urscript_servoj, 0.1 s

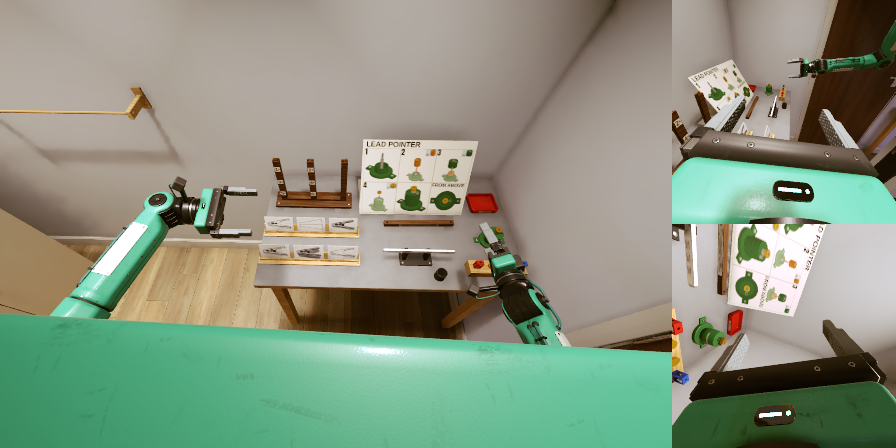R joints -20 30 -1 101 -26 -1 -62, 532 -399 272, 97 9 -21, 15 47 87, 110. L joints 9 40 -16 86 128 -75 83, 521 247 375, 8 -99 -7, -100 -8 -6, 110. Torso joints 930. Base. Camera 123 4 958, 54 3 -84, 6 -100 0
servoj([-0.3514, 0.5242, -0.0222, 1.7554, -0.4515, -0.0207, -1.0905]) # right
rq_move(0) # right
servoj([0.1538, 0.6938, -0.2786, 1.4990, 2.2299, -1.3148, 1.4474]) # left
rq_move(0) # left
set_torso([0.930])
set_base([0.000, 0.000, 0.0000])

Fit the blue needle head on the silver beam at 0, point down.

servoj([-0.2808, 0.6078, -0.0834, 1.6849, -0.1624, -0.1989, -0.8282]) # right
set_base([0.000, 0.000, 0.0003])
